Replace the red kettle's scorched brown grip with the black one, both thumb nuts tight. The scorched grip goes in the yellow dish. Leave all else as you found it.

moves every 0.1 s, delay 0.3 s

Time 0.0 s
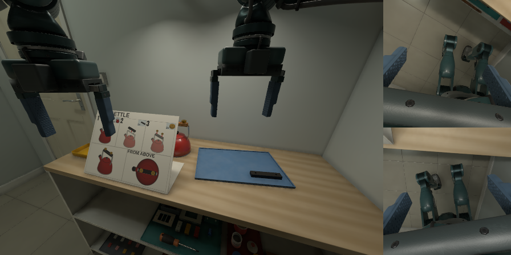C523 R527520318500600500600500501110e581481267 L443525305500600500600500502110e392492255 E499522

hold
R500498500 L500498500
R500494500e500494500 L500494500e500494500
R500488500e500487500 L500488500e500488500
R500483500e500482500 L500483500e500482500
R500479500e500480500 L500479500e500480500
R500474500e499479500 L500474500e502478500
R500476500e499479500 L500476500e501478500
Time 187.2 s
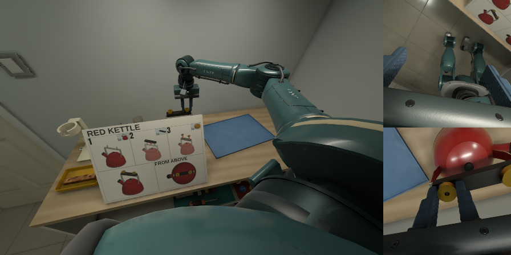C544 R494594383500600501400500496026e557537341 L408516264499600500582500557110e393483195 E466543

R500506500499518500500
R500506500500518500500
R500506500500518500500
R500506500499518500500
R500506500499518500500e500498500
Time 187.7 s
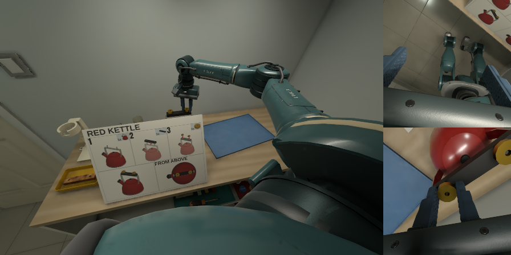C544 R494594383501600501405500531026e556538341 L408516264499600500582500557110e393483195 E466543

R500506500499518500500
R500506500499518500500
R500506500499518500500
R500506500500518500500
R500506500500518500500
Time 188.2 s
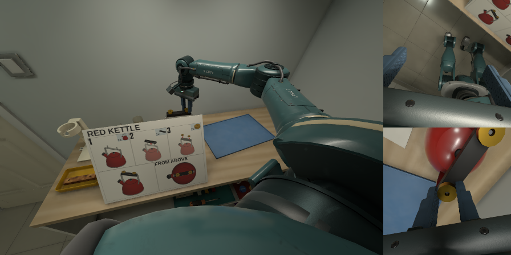C544 R494594383501600501422500562026e556537341 L408516264499600500582500557110e393483194 E466543

R500506500499518500500
R500506500499518500500
R500506500499517500500
R500506500499518500500
R500506500500518500500
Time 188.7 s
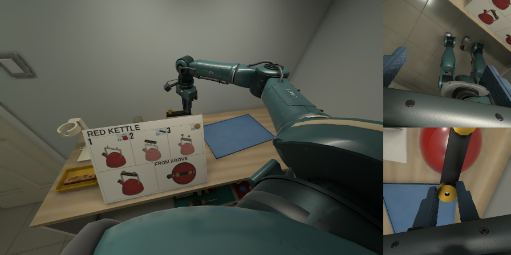C544 R494594383501600500448500585026e556537341 L408516264499600500582500557110e393483194 E466543

R500506500500517500500
R500506500499513500500
R500506500499509500500
R500506500500507500500
R501505500500506500500
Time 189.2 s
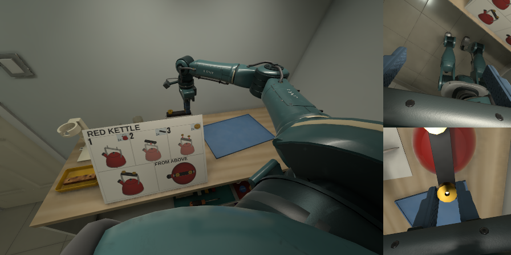C544 R494594383501600500478500597026e556537341 L408516264499600500582500557110e393483194 E466543

R501505500499506500500
R501505500499507500500
R501505500500512500500
R501505500500515499500
R500500500500498500500
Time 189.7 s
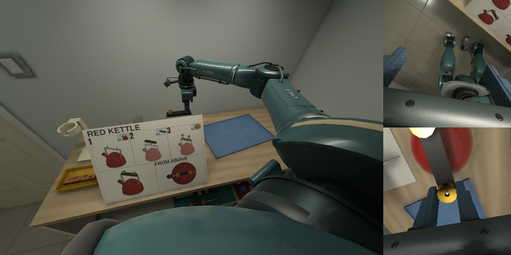C544 R494594383500600500490500600025e556538341 L408516264499600500582500557110e393483194 E466543

hold
hold
hold
hold
R500503500500501500500
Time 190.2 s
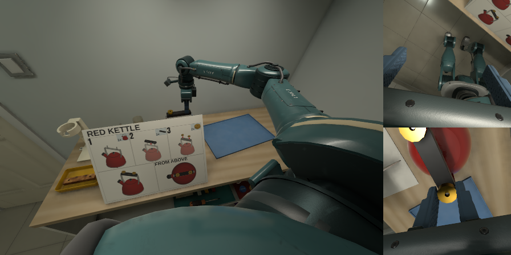C544 R494594382500600500496500600025e556538341 L408516264499600500582500557110e393483194 E466543

R500504501500504500500
R500505501500508500500
R500505500500510500500
R500506500500507500500
hold
hold
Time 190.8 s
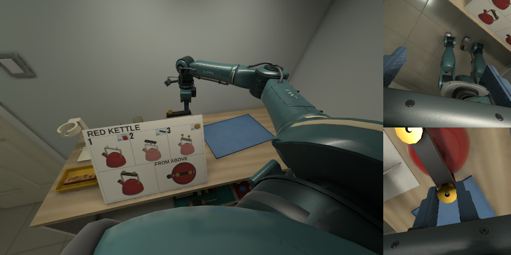C544 R494595383500600501504499600025e556538341 L408516264499600500582500557110e393483194 E466543

hold
R500501501500500500500
hold
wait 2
R500500500
hold
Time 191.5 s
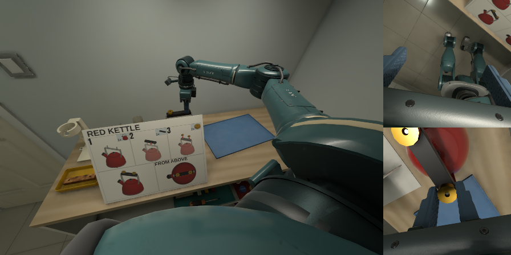C544 R494594382500600501506499600025e556538341 L408516264499600500582500557110e393483194 E466543

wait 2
R500503500
R500505500499501500514
R500503500
R500499500499501500518
R501487501
R504476500
R515470500500502500500
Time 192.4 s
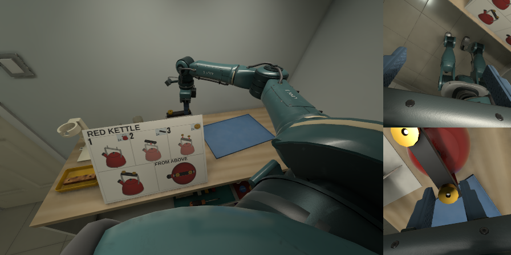C544 R494595382500600500507500600045e556538341 L408516264499600500582500557110e393483194 E466543

R526470501500504500500
R537471502500506500500
R544472502500507500500
R546472502500507500500
R544474501500507500500
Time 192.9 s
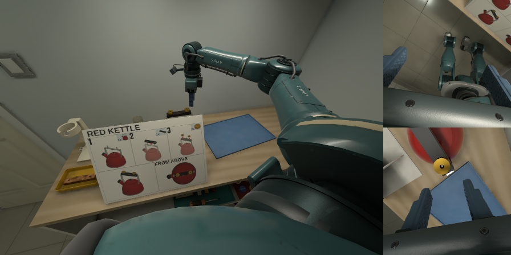C544 R505579383500600500513500599046e565533339 L408516264500600500582500557110e393483194 E466543

R533481501500506500500
R521489501
R510494501499501499500
hold
hold
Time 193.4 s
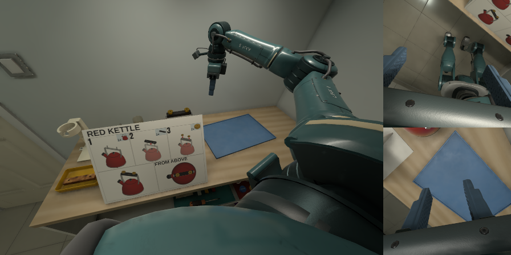C544 R525567384499600500524500597046e578530333 L408516264499600500582500557110e393483194 E466543

hold
hold
hold
hold
hold
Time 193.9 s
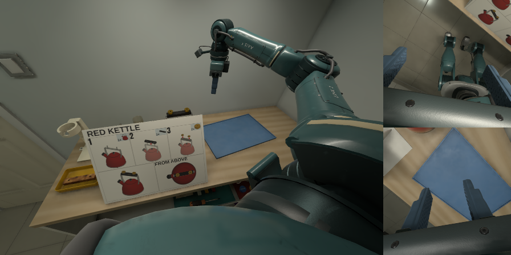C544 R525567384500600499524501597046e578530333 L408516264499600500582500557110e393483194 E466543

hold
hold
hold
hold
hold
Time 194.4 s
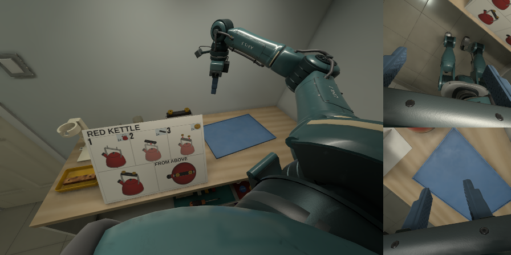C544 R525567384500600499524501597046e578530333 L408516264499600500582500557110e393483194 E466543

done
